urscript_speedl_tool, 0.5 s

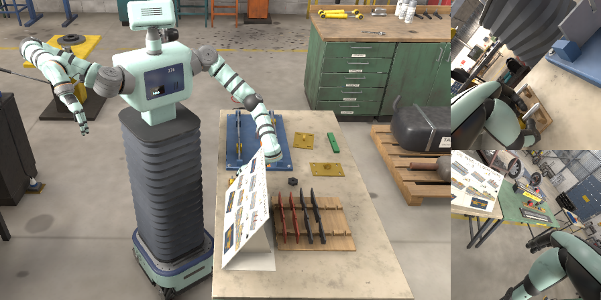R -499 716 1188, 0 100 0, 58 0 -81, 81, tips 13 -10 103, 18 89 104, 3 90 105. L 95 1145 1416, -9 100 0, 100 9 -1, 8, tips 15 -25 91, 15 -54 91, 5 -37 63. Base. Camera 1151, 0 57 82, 100 0 0

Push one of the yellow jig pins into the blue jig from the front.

speedl(in_tool([0.000, 0.000, 0.000, 0.00, 0.00, 0.00]), a=5) # right
rq_move(0) # right
set_thumb([0.000, 0.000, 0.000]) # right
set_index([0.000, 0.000, 0.000]) # right
set_middle([0.000, 0.000, 0.000]) # right
speedl(in_tool([-0.001, 0.000, 0.001, 0.00, 0.00, 0.00]), a=5) # left
rq_move(253) # left
set_thumb([0.000, -0.009, 0.001]) # left
set_index([0.002, 0.011, 0.000]) # left
set_middle([0.000, 0.000, 0.000]) # left
set_base([0.000, 0.000, 0.000])
